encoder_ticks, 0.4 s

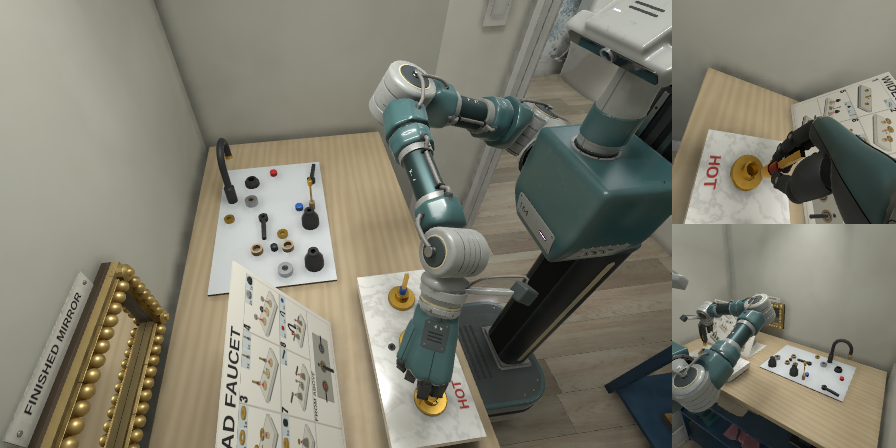R joints 112 -2 -101 96 87 -46 42, 408 282 137, 0 0 -100, 44 90 0, 6, tips 15 35 124, 24 59 126, 6 53 124, -10 42 58, -22 41 53. Torso joints 577. Base. Camera 566 456 717, -7 -67 -74, -99 12 -2
3324,2021,895,3143,3035,1526,2527,6,15,35,124,24,59,126,6,53,124,-10,42,58,-22,41,53,577,0,0,2048

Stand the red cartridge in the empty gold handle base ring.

3320,2022,895,3158,3003,1527,2569,0,17,42,122,23,51,124,6,53,124,-10,42,58,-22,41,53,577,0,0,2048
